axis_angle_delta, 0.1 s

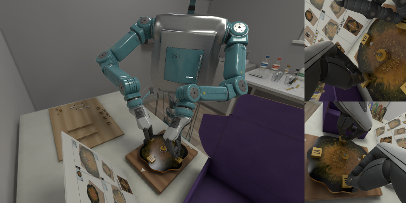R 524 -79 869, -13 23 -97, 87 49 0, 0, tips 15 40 125, 17 51 126, 6 43 69. L 586 37 871, 19 32 -93, -85 52 0, 0, tips 15 -42 124, 17 -53 125, 6 -44 68. Base. Camera 953 16 1288, -85 -18 -50, -24 97 5

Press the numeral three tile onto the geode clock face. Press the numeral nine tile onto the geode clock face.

right position: 0.0 0.0 -0.5; rotation: -0.57 -0.47 0.68 0.2; thumb: 0.0 0.4 -0.2; index: 0.1 -0.5 -0.1; middle: 0.0 0.0 -0.1
left position: -0.1 0.0 -0.7; rotation: -0.83 -0.34 0.45 0.1; gripper: 0.0; thumb: 0.1 -0.3 -0.1; index: 0.0 0.4 -0.1; middle: 0.0 0.0 0.0
base: 0.0 0.0 0.0
